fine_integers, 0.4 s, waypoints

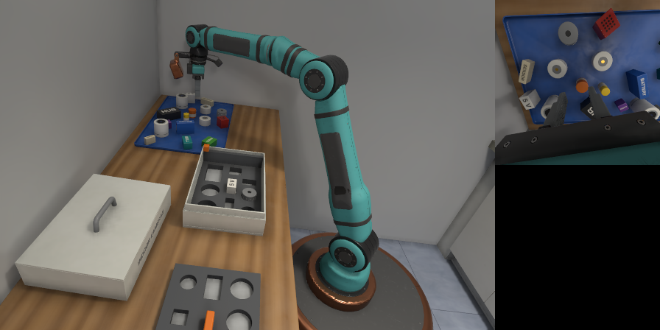R 812 -340 941, 0 0 -100, -41 91 0, 40. Base. Camera 322 850 1442, 16 -82 -55, -96 -26 12
81161,-33982,94096,6500,-30705,-22,4005,0,0,0

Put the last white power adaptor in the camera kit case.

89505,-46344,92215,7184,-30552,36,4005,4,-4,0
